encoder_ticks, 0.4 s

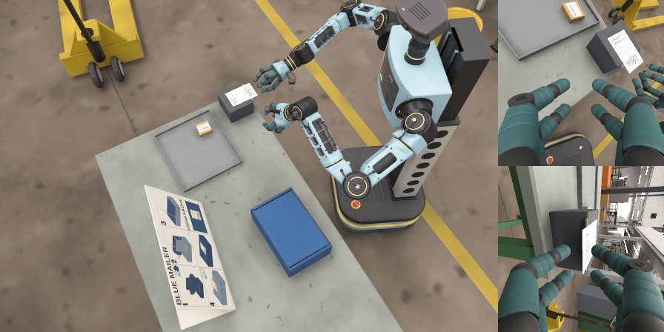R joints 24 59 -43 118 12 -27 50, 577 -175 83, 86 40 -31, 28 13 95, 24, tips 18 -20 131, 19 20 131, -19 20 131, -19 -20 131. L joints 59 34 -48 110 56 -82 143, 550 59 160, 51 -39 -77, -19 -92 34, 26, tips 18 21 131, 19 -21 131, -19 -21 131, -19 21 131. Torso joints 610. Base. Camera 586 1020 1530, 3 -49 -87, -100 5 -7
2321,2722,1560,3390,2185,1738,2614,24,18,-20,131,19,20,131,-19,20,131,-19,-20,131,2715,2431,1506,3302,2681,1111,3678,26,18,21,131,19,-21,131,-19,-21,131,-19,21,131,610,0,0,2048

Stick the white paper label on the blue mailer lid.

2378,2660,1523,3322,2205,1736,2574,13,19,-15,132,19,14,131,-19,14,131,-19,-15,131,2715,2431,1507,3303,2681,1112,3678,26,18,22,131,19,-21,131,-19,-21,131,-19,21,131,610,0,0,2048
